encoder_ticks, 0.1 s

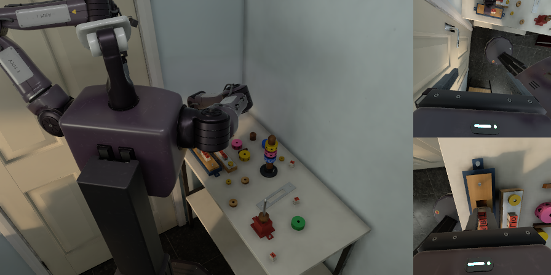R joints 71 10 -113 59 -58 -3 -79, 511 -71 46, 0 0 -100, 65 -76 0, 17. L joints -9 146 58 122 -76 65 122, 322 141 584, 0 0 -100, -70 -71 0, 110. Torso joints 903. Base. Camera -614 -384 1227, 70 18 -69, 20 -98 -5
2858,2160,767,2714,1383,2013,1150,17,1950,3713,2710,3434,1185,2783,3437,110,903,0,0,2048

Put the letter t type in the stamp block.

2856,2159,766,2710,1383,2015,1149,34,1950,3714,2710,3434,1185,2783,3436,110,903,0,0,2048
